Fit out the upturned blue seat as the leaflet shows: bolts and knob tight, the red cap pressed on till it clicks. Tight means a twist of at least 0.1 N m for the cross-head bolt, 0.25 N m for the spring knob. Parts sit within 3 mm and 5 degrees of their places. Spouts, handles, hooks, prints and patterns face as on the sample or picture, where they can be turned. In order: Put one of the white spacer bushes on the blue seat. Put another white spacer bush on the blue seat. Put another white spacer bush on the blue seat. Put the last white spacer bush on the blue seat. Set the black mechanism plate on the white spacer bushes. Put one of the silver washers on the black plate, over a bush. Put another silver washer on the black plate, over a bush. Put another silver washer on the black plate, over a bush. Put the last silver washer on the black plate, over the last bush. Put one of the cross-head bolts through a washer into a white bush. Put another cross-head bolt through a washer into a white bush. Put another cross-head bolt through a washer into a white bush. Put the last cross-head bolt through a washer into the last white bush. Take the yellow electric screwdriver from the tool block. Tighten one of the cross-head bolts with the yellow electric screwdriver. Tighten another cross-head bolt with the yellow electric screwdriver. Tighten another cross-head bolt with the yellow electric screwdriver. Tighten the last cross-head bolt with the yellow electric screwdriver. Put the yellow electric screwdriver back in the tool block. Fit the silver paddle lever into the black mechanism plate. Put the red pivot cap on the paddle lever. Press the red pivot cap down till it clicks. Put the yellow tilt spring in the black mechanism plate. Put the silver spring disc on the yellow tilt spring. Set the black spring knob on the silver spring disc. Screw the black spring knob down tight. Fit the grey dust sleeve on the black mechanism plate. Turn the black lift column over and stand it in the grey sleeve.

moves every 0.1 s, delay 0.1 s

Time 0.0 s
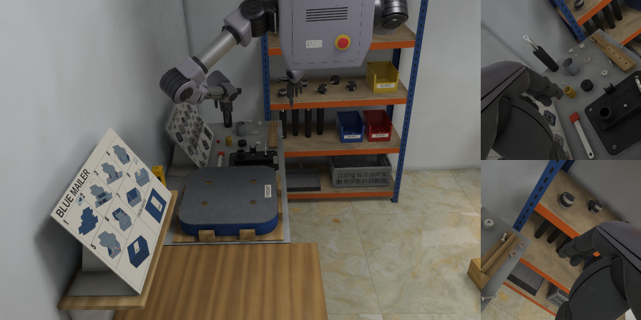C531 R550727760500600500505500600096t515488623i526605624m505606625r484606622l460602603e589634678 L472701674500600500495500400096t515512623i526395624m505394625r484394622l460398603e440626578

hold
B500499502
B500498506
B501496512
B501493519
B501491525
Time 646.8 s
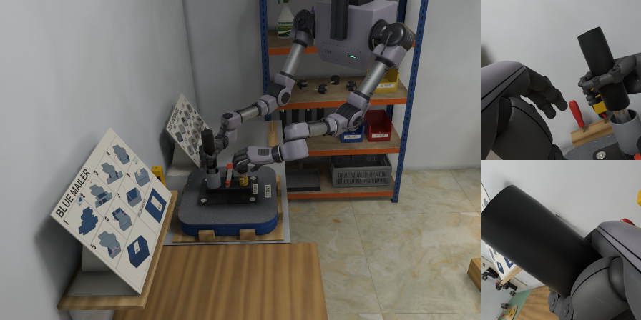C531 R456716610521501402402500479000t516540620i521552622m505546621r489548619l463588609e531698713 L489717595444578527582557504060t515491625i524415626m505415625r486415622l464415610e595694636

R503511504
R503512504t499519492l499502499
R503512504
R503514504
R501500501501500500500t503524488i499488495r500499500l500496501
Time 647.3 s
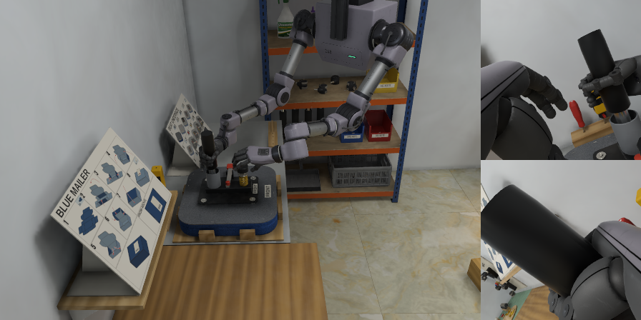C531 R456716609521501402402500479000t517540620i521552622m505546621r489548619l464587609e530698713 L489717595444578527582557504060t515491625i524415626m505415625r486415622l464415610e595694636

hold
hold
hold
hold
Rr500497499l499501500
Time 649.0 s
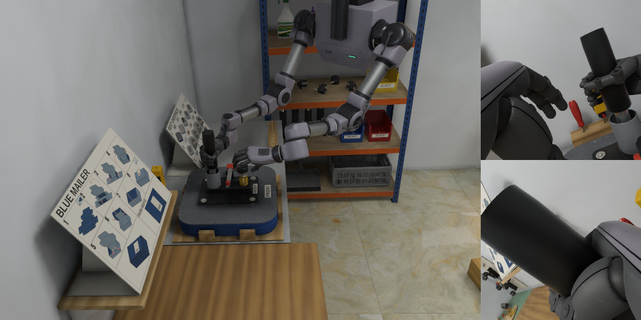C531 R456716610521500402402500479000t516541619i521552621m505546621r489549620l464584610e531698714 L489717596444578527582557504060t515491625i524415626m505415625r486415622l464415610e595694636

R498500499500500500500t504520492i499490496l499500500
R498501499t502510497i500495499m500499500r500499499
R498502500t499500500i500501500m500501500r500501501
R499502500502500499500t499500500r500502501
Rm500502500l500499501
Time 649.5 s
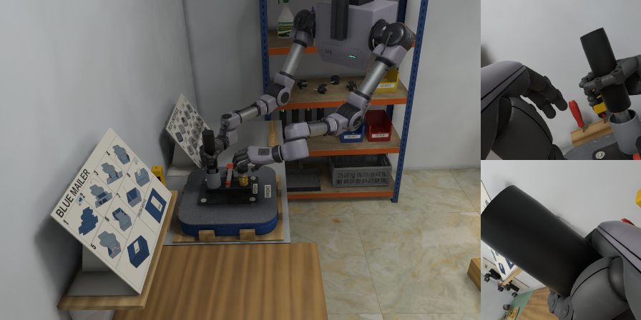C531 R456716610521499402402499479000t516539620i521553622m505546621r489549619l464585610e530698714 L489717596444578527582557504060t515491625i524415626m505415625r486415622l464415610e595694636

Rt500502499i500500499m500502500r500501500l500500501
Rt500500499i500502500m500503500r500503500l499503500
Rt500495501i501508502m500508502r499509501l499505498
R500501500t499486503i501517503m500515503r499512500l498508497
Rt499478504i502523503m500521504r498520501l497512495
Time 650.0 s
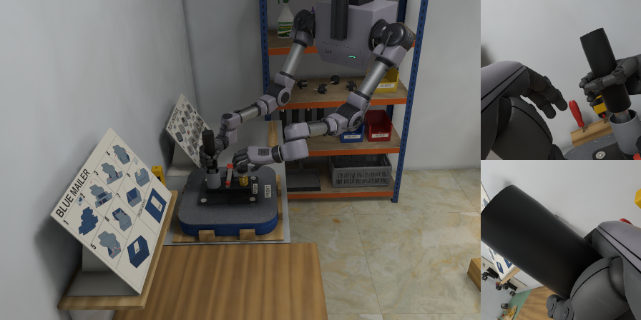C531 R456716610521501402402499479001t516536620i521555622m505549620r489552620l464587610e530698714 L489717596444578527582557504060t515491625i524415626m505415625r486415622l464415610e595694636

Rt499476503i502519502m500522503r499515501
Rt500484501i501513501m500518502r499516501l498508496
Rt500490500i501509500m500515500r499514500l499504498
Rt500492500i501509500m500513500r499515500
Rt500490500i501510500m500512500r499513500
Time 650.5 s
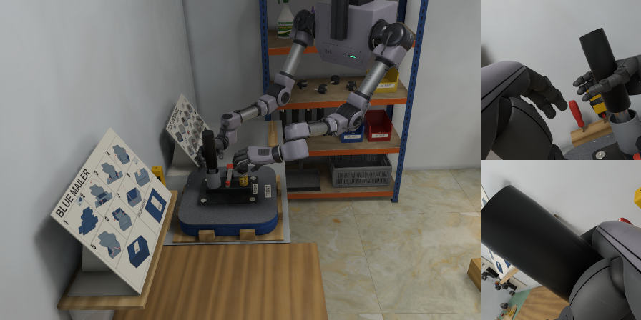C531 R456717610521501402402500479058t515508624i524583625m505580625r486579622l460602603e530698714 L489717596444578527582557504060t515491625i524415626m505415625r486415622l464415610e595694636

Rt500489500i501511500m500512500r499512500
Rr499508500
Rt500497500i500503500
Rt500501500
Rt500502500
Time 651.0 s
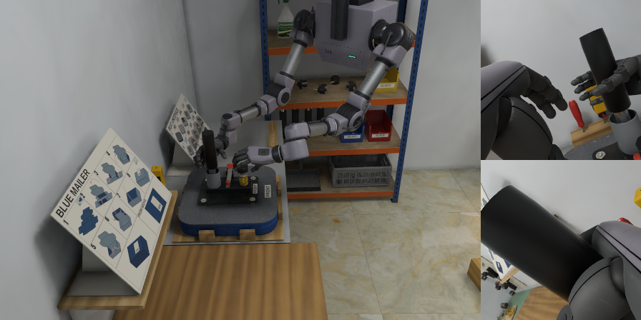C531 R456716610521501402402500479084t515497624i525596626m505596625r485596622l460601604e530698714 L489717596444578527582557504060t515491625i524415626m505415625r486415622l464415610e595694636

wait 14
Rl500499501
hold
Rl500498501
R499499502l500498501
R499499506
R497499513l500498501
R495499519l500498501
R493497527l501498501
R492496533l501498501
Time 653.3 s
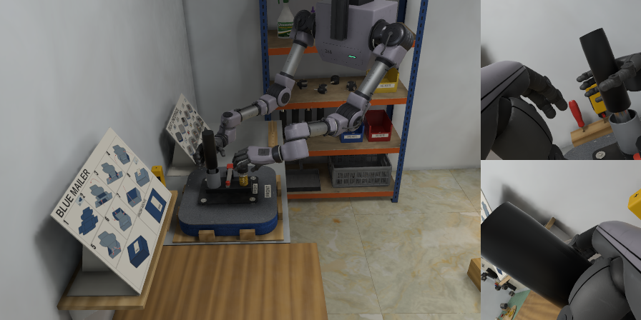C531 R455716615521501402402500479084t515497624i525596626m505596625r485596622l461598605e531700718 L489717596444578527582557504060t515491625i524415626m505415625r486415622l464415610e595694636

R491495538l501498501
R490493540l500498501
R491490540
R491486538
R492484532
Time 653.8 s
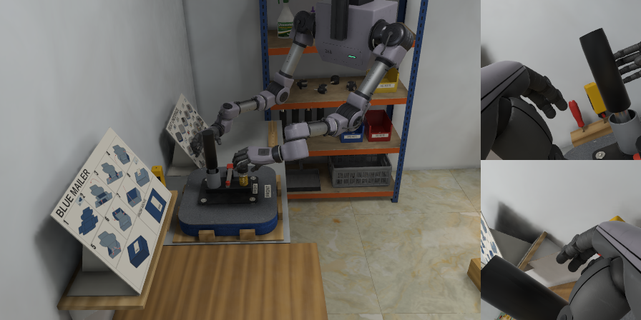C531 R451713633521501402402500479084t515497624i525596626m505596625r485596622l462596606e531704735 L489717596444578527582557504060t515491625i524415626m505415625r486415622l464415610e595694636

R494485526
R496488519
R497491514
R498495507
R499498502
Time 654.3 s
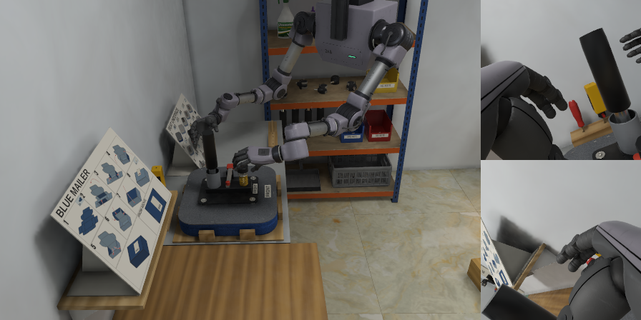C531 R448706649521501402402500479084t515497624i525596626m505596625r485596622l462595607e529703748 L489717596444578527582557504060t515491625i524415626m505415625r486415622l464415610e595694636

hold
R500500500
hold
hold
hold
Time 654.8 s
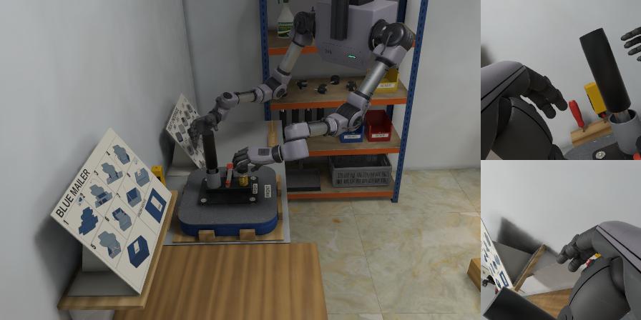C531 R448705649521501402402500479084t515497624i525596626m505596625r485596622l462595607e529703748 L489717596444578527582557504060t515491625i524415626m505415625r486415622l464415610e595694636

hold
hold
hold
hold
hold
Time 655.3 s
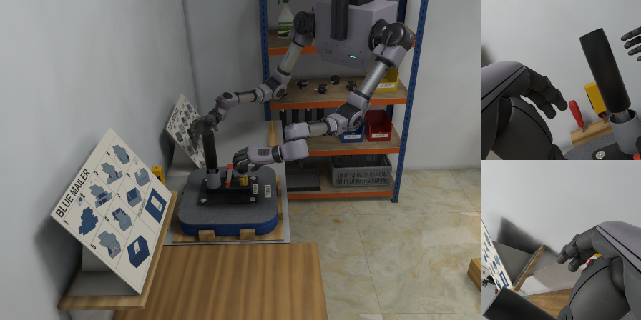C531 R448705649521501402402500479084t515497624i525596626m505596625r485596622l462595607e529703748 L489717596444578527582557504060t515491625i524415626m505415625r486415622l464415610e595694636

done
